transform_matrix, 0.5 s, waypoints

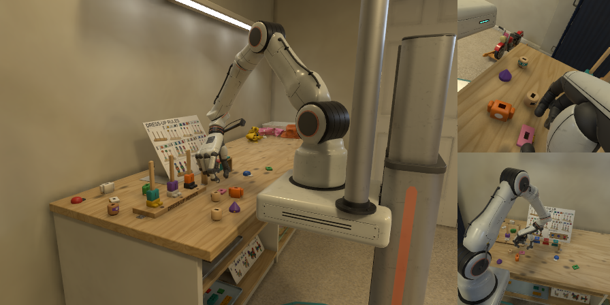R 458 -113 53, -25 0 -97, -5 100 1, 32, tips 22 29 161, 22 104 162, 9 62 105, -14 57 94, -30 55 84. Base. Camera -113 870 415, 47 -86 -21, -88 -48 0
matrix: -0.966 -0.051 -0.254 0.458 -0.051 0.999 -0.004 -0.113 0.254 0.009 -0.967 0.053; gripper: 0.032; thumb: 0.022 0.029 0.161; index: 0.022 0.104 0.162; middle: 0.009 0.062 0.105; ring: -0.014 0.057 0.094; little: -0.030 0.055 0.084
base: 0.000 0.000 0.000

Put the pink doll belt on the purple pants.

matrix: -0.967 -0.055 -0.251 0.458 -0.054 0.998 -0.009 -0.112 0.251 0.005 -0.968 0.042; gripper: 0.033; thumb: 0.022 0.029 0.160; middle: 0.009 0.061 0.105; ring: -0.015 0.057 0.094; little: -0.030 0.055 0.085
base: 0.000 0.000 -0.001
